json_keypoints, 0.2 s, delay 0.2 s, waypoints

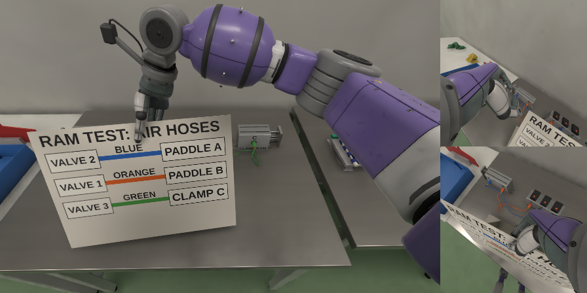R 469 36 278, -54 47 -70, 79 -1 -62, 0, tips 15 39 123, 21 51 124, 2 50 123, -12 49 121. L 474 313 423, 40 -58 -71, -82 -57 0, 14, tips 17 -27 106, 17 -68 108, 7 -44 75, -10 -40 66. Base. Head -20 47. Camera 119 -27 576, 64 -23 -73, -34 -94 0
{"right": {"points": [533.8, -20.6, 361.9, 461.0, 35.8, 284.4, 476.7, 35.5, 272.0], "thumb": [15.3, 38.6, 123.1], "index": [21.1, 50.9, 124.5], "middle": [2.1, 50.0, 123.2], "ring": [-11.7, 48.7, 121.0]}, "left": {"points": [425.0, 382.9, 508.2, 459.5, 303.2, 423.5, 487.7, 323.0, 423.4], "thumb": [17.5, -26.5, 106.1], "index": [17.0, -68.2, 108.0], "middle": [6.6, -43.7, 74.8], "ring": [-9.9, -40.3, 65.8]}, "base": [0.0, 0.0, 0.000], "head": [-0.350, 0.820]}

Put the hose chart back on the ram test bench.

{"right": {"points": [538.6, 13.1, 352.5, 466.9, 69.7, 274.1, 482.9, 69.7, 262.0], "thumb": [18.3, 75.6, 101.1], "index": [18.8, 26.4, 110.0], "middle": [5.1, 40.0, 117.2], "ring": [-11.1, 45.7, 119.6]}, "left": {"points": [424.7, 382.8, 508.3, 458.8, 302.8, 423.7, 487.7, 323.0, 423.6], "thumb": [17.0, -25.9, 106.6], "index": [16.7, -68.1, 107.9], "middle": [6.5, -44.1, 74.4], "ring": [-10.2, -40.5, 65.7]}, "base": [0.1, 0.1, 0.000], "head": [-0.343, 0.822]}
